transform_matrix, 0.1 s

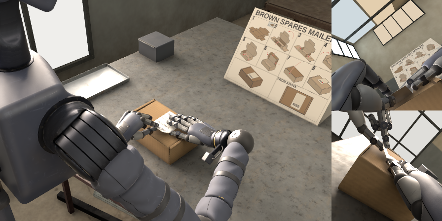R 482 -101 733, -2 43 -90, 2 90 43, 32, tips 56 104 74, 27 145 95, 4 156 99, -18 148 94, -40 123 85. L 414 -21 813, 88 -4 -47, -47 2 -88, 0, tips 16 -39 124, 17 -51 125, 6 -45 63, -10 -43 56, -22 -41 51. Base. Camera -195 -682 1565, 56 56 -61, 72 -70 1
right matrix: -1.000 0.023 -0.019 0.482 0.013 0.902 0.431 -0.101 0.027 0.430 -0.902 0.733; gripper: 0.032; thumb: 0.056 0.104 0.074; index: 0.027 0.145 0.095; middle: 0.004 0.156 0.099; ring: -0.018 0.148 0.094; little: -0.040 0.123 0.085
left matrix: -0.049 -0.469 0.882 0.414 -0.999 0.023 -0.043 -0.021 0.000 -0.883 -0.470 0.813; gripper: 0.000; thumb: 0.016 -0.039 0.124; index: 0.017 -0.051 0.125; middle: 0.006 -0.045 0.063; ring: -0.010 -0.043 0.056; little: -0.022 -0.041 0.051
base: 0.000 0.000 0.000

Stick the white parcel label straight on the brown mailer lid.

right matrix: -1.000 0.024 -0.020 0.481 0.014 0.913 0.407 -0.102 0.028 0.407 -0.913 0.729; gripper: 0.029; thumb: 0.055 0.104 0.074; index: 0.026 0.142 0.097; middle: 0.004 0.152 0.104; ring: -0.018 0.143 0.100; little: -0.040 0.122 0.086
left matrix: -0.049 -0.469 0.882 0.415 -0.999 0.023 -0.043 -0.022 0.000 -0.883 -0.470 0.814; thumb: 0.017 -0.045 0.122; index: 0.018 -0.044 0.123; ring: -0.011 -0.044 0.055; little: -0.021 -0.041 0.052
